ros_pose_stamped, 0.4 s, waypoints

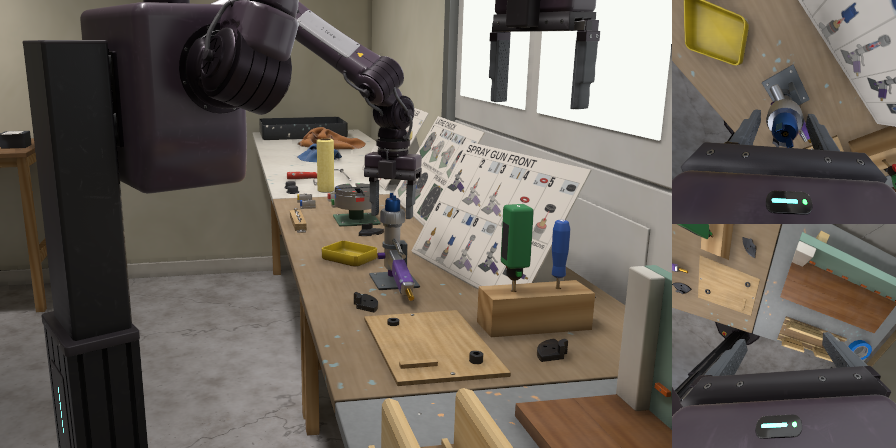R 304 -531 441, 0 0 -100, 0 -100 0, 110. L 530 22 157, 0 0 -100, 52 -85 0, 66. Base. Camera -362 -1087 505, 54 80 -26, 83 -56 -1
right_pose: {position: {x: 0.3039, y: -0.5307, z: 0.4413}, orientation: {x: -1.000, y: 0.000, z: 0.001, w: 0.001}}
right_gripper: {position: 0.1100}
left_pose: {position: {x: 0.5300, y: 0.0218, z: 0.1570}, orientation: {x: -0.963, y: -0.271, z: 0.001, w: 0.001}}
left_gripper: {position: 0.0657}
base: {forward: 0.0000, left: 0.0000, turn_left: 0.000}

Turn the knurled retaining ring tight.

right_pose: {position: {x: 0.3038, y: -0.5307, z: 0.4413}, orientation: {x: -1.000, y: 0.000, z: 0.001, w: 0.002}}
left_pose: {position: {x: 0.5303, y: 0.0213, z: 0.2244}, orientation: {x: -0.963, y: -0.271, z: 0.001, w: 0.000}}
base: {forward: 0.0001, left: 0.0001, turn_left: 0.000}
